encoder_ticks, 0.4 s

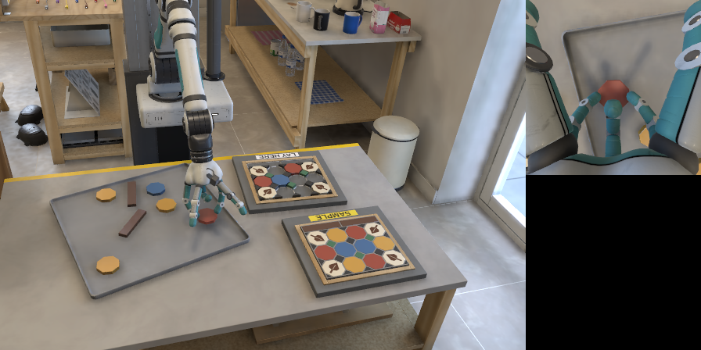R joints -2 25 108 4 28 136, 653 32 57, 33 4 -94, -68 -69 -27, 98, tips 0 -119 127, 111 -36 130, 18 26 149, 12 -17 93, -30 -8 149. Torso joints 511. Base. Camera 1738 -170 969, -78 25 -58, 27 96 6
2022,2333,3274,2090,2361,3591,98,0,-119,127,111,-36,130,18,26,149,12,-17,93,-30,-8,149,511,0,0,2048

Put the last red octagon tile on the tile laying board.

1906,2297,3291,2098,2382,3571,83,0,-118,127,112,-36,129,5,15,142,12,-17,93,-15,1,142,511,0,0,2048
